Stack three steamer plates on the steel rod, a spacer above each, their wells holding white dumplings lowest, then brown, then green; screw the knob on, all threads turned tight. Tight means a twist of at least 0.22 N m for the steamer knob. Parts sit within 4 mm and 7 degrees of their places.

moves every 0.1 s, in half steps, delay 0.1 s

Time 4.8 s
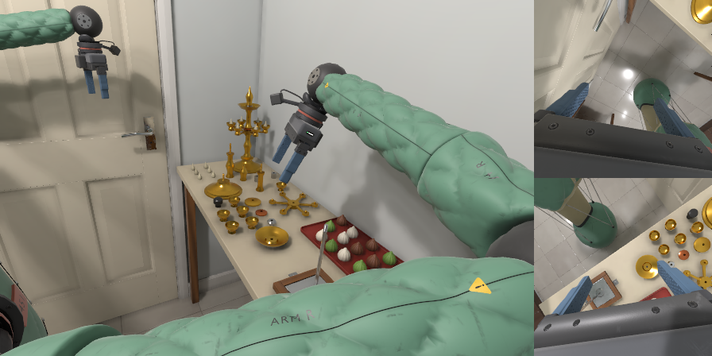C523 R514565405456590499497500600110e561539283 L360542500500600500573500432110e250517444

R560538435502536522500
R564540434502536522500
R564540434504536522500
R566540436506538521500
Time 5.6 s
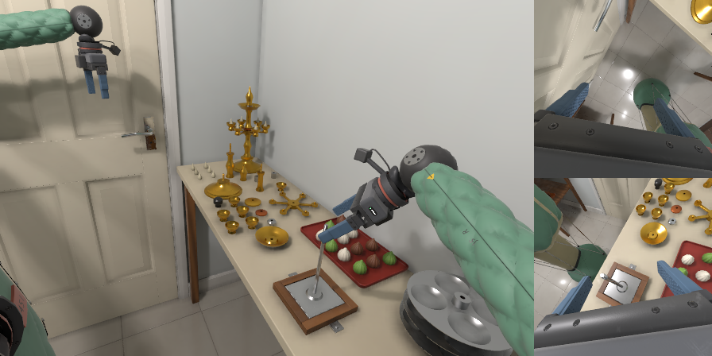C523 R541583378438570535550500587110e557564235 L360542500500600500573500432110e250517444

R545528458508524513500
R529518471505516507500
R514506485503508504500
hold
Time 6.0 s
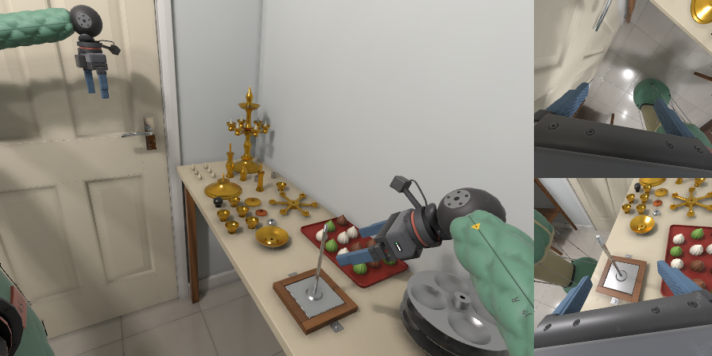C523 R549587371439564547561500579110e553569224 L360542499500600500573500432110e251517444

hold
hold
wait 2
R498496498
R497496496
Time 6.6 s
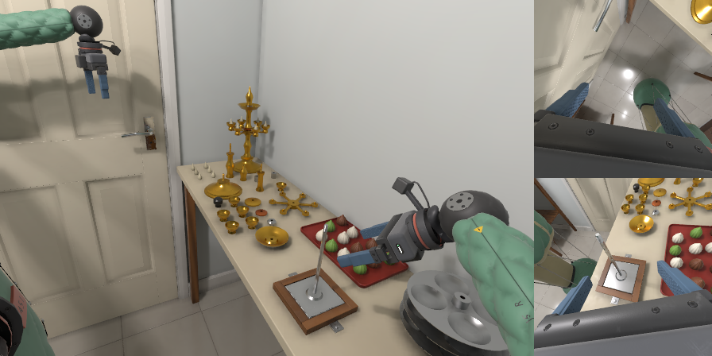C523 R549587371439564547561500579110e553569224 L360542500500600500573500432110e251517444

R497496496
R498496498
hold
hold
R517500493500506500460
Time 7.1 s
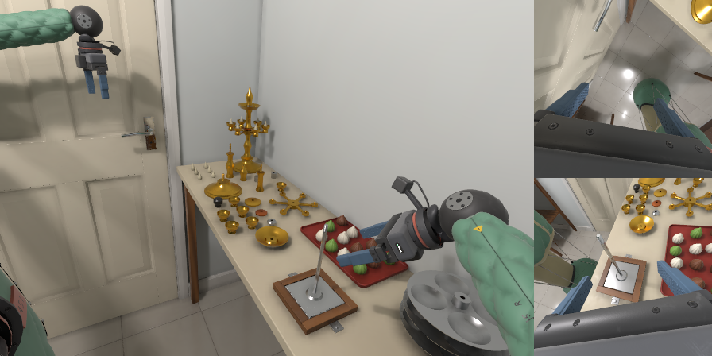C523 R548587371439564547561500579110e553569224 L360542500500600500573500432110e251517444

R536502488500510500460
R565504478500516500460
R585506475500520500460
R598506471500522500476
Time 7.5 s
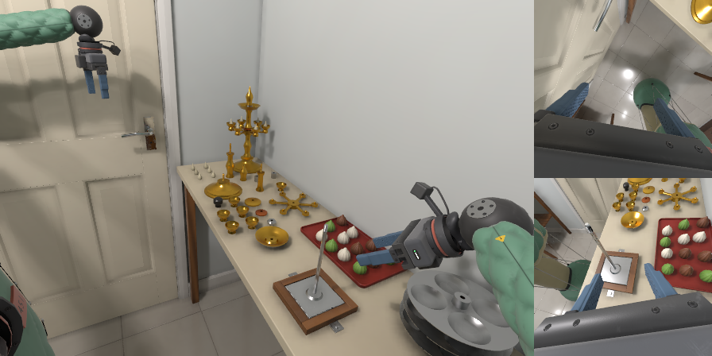C523 R561588368444564553569500572064e551571220 L360542500500600500573500432110e251517444

R602508470500524500500e494500489
R602508470500524498500
R600506470500524498500
R599508473500524500500
